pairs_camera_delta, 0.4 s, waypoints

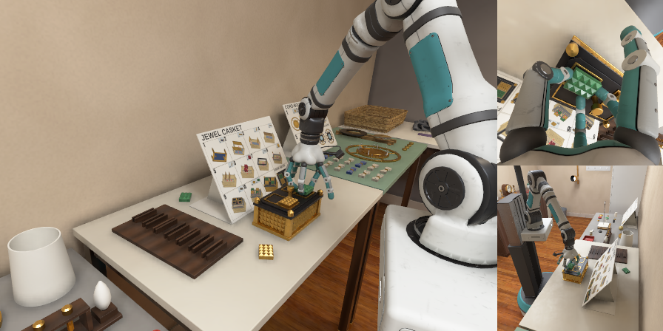R 179 68 1008, -5 94 35, -84 15 -52, 46, tips 0 -31 146, 89 -29 145, 21 28 147, -15 22 144, -93 -30 144. Base. Camera 518, 5 -94 -35

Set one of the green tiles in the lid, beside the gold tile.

position x=+0 y=+7 z=+2 grip=-15 thumb thumb_x=+0 thumb_y=+9 thumb_z=-4 index index_x=+0 index_y=+0 index_z=+0 middle middle_x=-6 middle_y=-11 middle_z=-4 ring ring_x=+2 ring_y=-1 ring_z=-1 little little_x=+1 little_y=+1 little_z=+0 | base forward=+0 left=+0 turn_left=+0.0
